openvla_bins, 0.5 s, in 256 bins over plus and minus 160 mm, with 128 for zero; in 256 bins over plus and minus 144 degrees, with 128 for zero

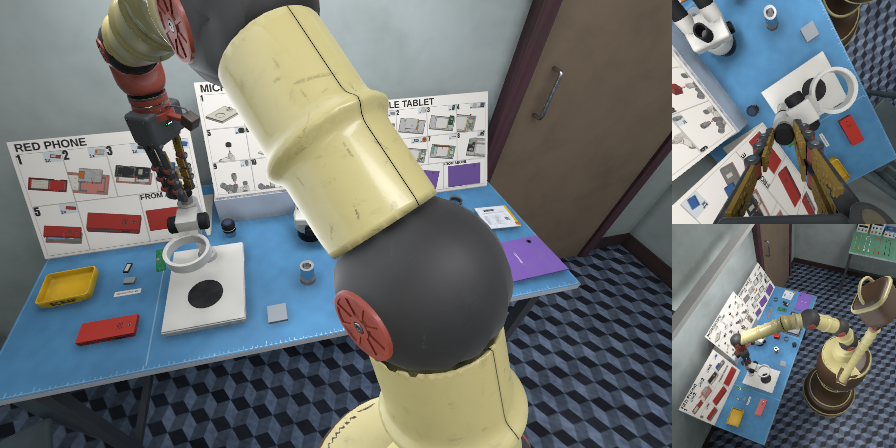R -332 -82 729, -1 73 69, -31 65 -69, 30. Base. Camera 695, 1 -72 -69

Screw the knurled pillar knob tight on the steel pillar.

128 128 128 128 167 165 41 128 128 128
